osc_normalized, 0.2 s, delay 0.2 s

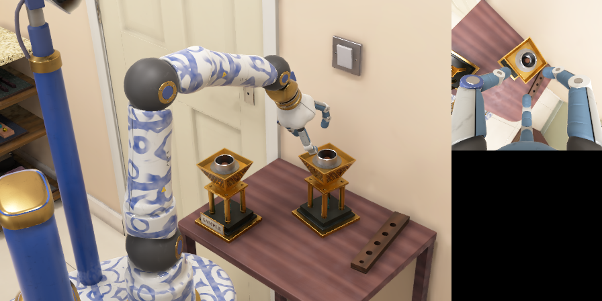R 508 188 283, 48 21 -85, 55 -83 11, 61, tips 0 -39 146, 34 19 146, -33 19 146. Camera -175 -1080 1171, 29 79 -54, 92 -38 -5

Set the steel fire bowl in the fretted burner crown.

[-0.003, 0.001, 0.004, 0.002, -0.005, 0.000, 0.14, 0.000, 0.000, 0.000, 0.000, 0.000, 0.000, 0.000, 0.000, 0.000]
